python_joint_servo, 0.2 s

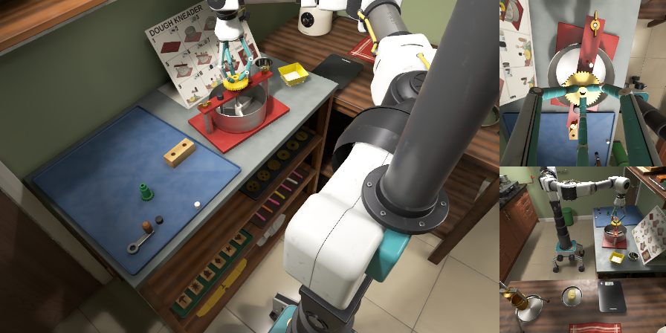R joints 95 58 -97 90 93 -89 -119, 600 -409 1016, -4 0 -100, -88 48 3, 15, tips 0 -14 198, 12 7 199, -12 8 198. Torso joints 422. Base. Camera -32 250 1677, 42 -47 -78, -78 -63 -5
arm.servo_j([1.661, 1.008, -1.685, 1.577, 1.629, -1.558, -2.074])
arm.gripper.move(0.015)
arm.move_thumb(0.000, -0.014, 0.198)
arm.move_index(0.012, 0.007, 0.199)
arm.move_middle(-0.012, 0.008, 0.198)
torso.move(0.422)
base.move(0.000, 0.000, 0.000)

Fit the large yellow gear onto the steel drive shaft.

arm.servo_j([1.628, 1.005, -1.688, 1.574, 1.611, -1.526, -2.074])
arm.gripper.move(0.026)
arm.move_thumb(0.000, 0.009, 0.190)
arm.move_index(-0.022, -0.011, 0.182)
arm.move_middle(0.021, -0.012, 0.181)
torso.move(0.426)
